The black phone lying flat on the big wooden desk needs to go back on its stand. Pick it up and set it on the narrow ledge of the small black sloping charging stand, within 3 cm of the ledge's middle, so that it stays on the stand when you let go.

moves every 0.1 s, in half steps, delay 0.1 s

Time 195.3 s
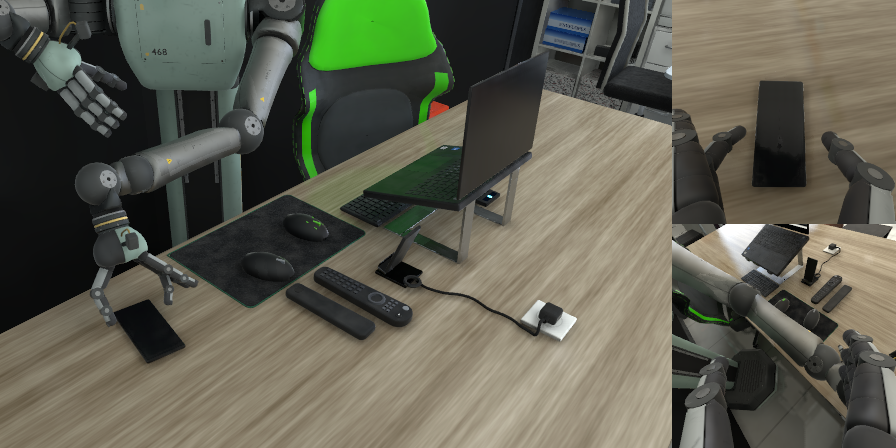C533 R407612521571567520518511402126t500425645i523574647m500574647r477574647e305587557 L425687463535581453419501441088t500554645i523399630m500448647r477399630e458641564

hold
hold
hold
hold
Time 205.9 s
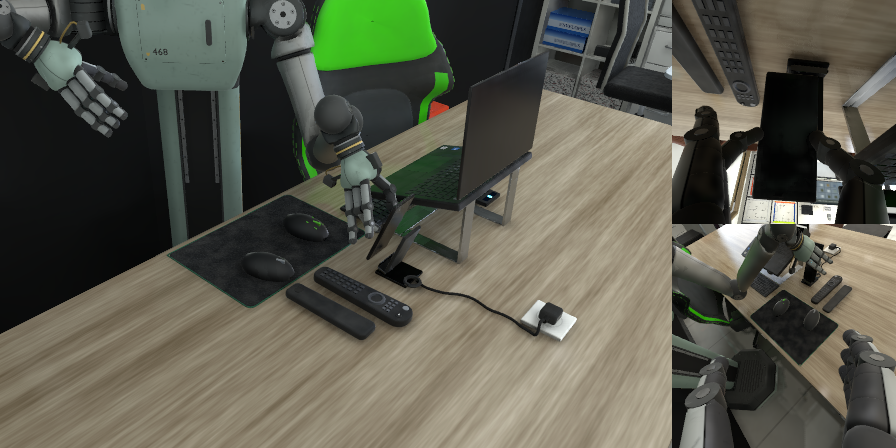C533 R407612521571567520518511402126t500425645i523574647m500574647r477574647e305587557 L539662513549577460561502579052t500539645i523417644m500469646r477416643e507672606

L526504504
L530508508500500497500
L530510508
L525514508
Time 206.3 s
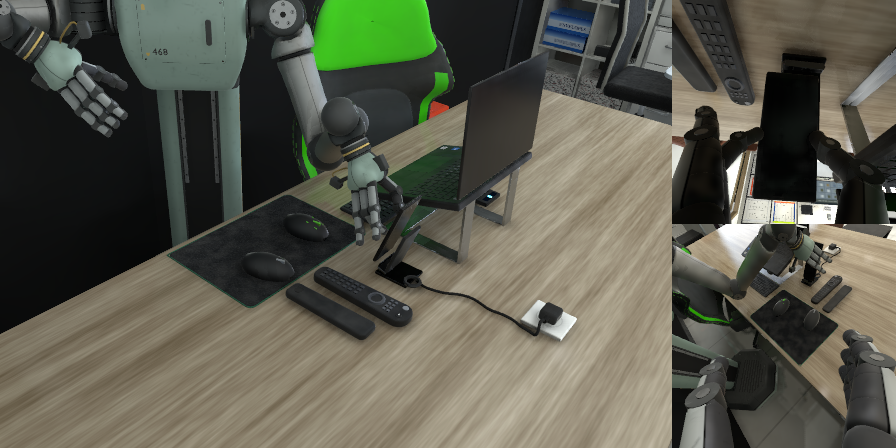C533 R407612521571567520518511402126t500425645i523574647m500574647r477574647e305587557 L543664513550577460561501579052t500539645i523417644m500469646r477416643e508672607

L515516508499500499500
L506518508
L499516507
L498512506
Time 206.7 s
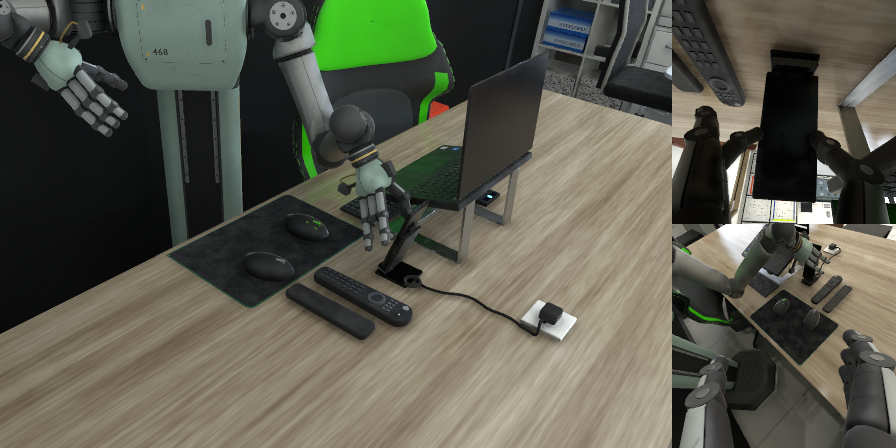C533 R407612521571567520518511402126t500425645i523574647m500574647r477574647e305587557 L547668515551576460561501579052t500539645i523417644m500469646r477416643e510673611

L497506503
hold
hold
Lt500505500m500506498
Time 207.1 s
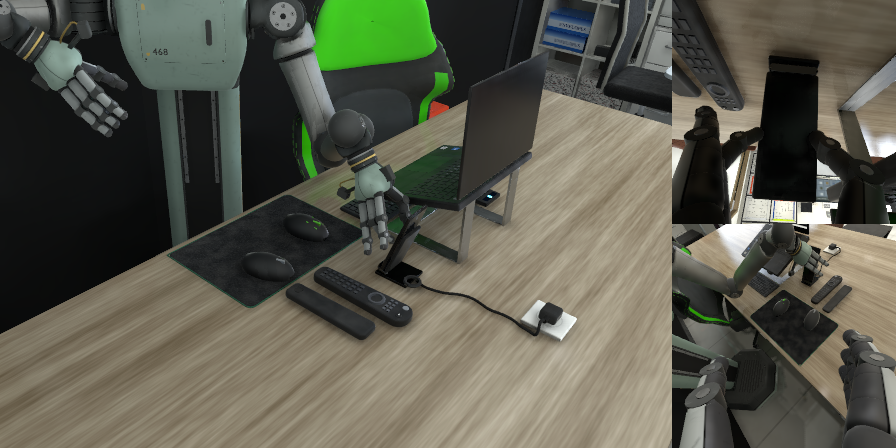C533 R407612521571567520518511402126t500425645i523574647m500574647r477574647e305587557 L547670515551576460561501579052t500539645i523417644m500469646r477416643e511673613

Lt500521499m500487501
hold
L500500503t500519498m500487501
L500500503t500503500m500487500
